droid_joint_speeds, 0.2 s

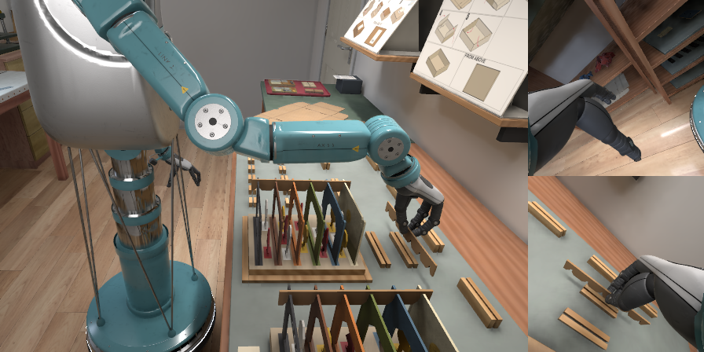R joints 39 34 -7 57 33 -57 -3, 587 -485 910, 0 0 -100, 98 -18 0, 1, tips 15 37 124, 21 53 125, 4 54 125. L joints -9 36 -64 62 -75 -32 138, 144 310 581, -1 0 -100, -100 0 1, 96, tips 15 12 123, 21 -106 124, 4 -106 125. Torso joints 398. Base. Camera 157 -939 1317, 22 84 -49, 97 -23 5

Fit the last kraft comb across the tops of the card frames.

[0.00, 0.01, 0.00, 0.05, 0.00, -0.05, 0.02, 1.00, 0.000, 0.000, 0.000, 0.000, 0.000, 0.000, 0.000, 0.000, 0.000, 0.00, 0.00, 0.00, 0.00, 0.00, 0.00, 0.00, 0.00, 0.000, 0.000, 0.000, 0.000, 0.000, 0.000, 0.000, 0.000, 0.000, 0.000, 0.000, 0.000, 0.00]
